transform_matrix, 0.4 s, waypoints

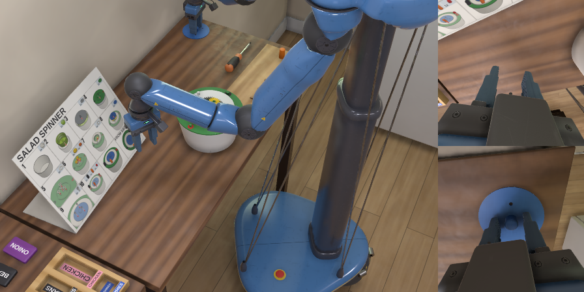R 366 -653 18, 0 0 -100, -44 -90 0, 40. L 541 117 177, 0 0 -100, -86 -51 0, 41. Base. Camera 403 1306 1458, -5 -67 -74, -100 6 0
right matrix: 0.898 -0.440 -0.001 0.366 -0.440 -0.898 0.004 -0.653 -0.002 -0.004 -1.000 0.018; gripper: 0.040
left matrix: 0.508 -0.861 0.003 0.541 -0.861 -0.508 0.001 0.117 0.001 -0.003 -1.000 0.177; gripper: 0.041
base: 0.000 0.000 0.000

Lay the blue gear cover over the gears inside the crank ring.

right matrix: 0.898 -0.440 0.000 0.366 -0.440 -0.898 0.004 -0.653 -0.002 -0.003 -1.000 0.017; gripper: 0.003
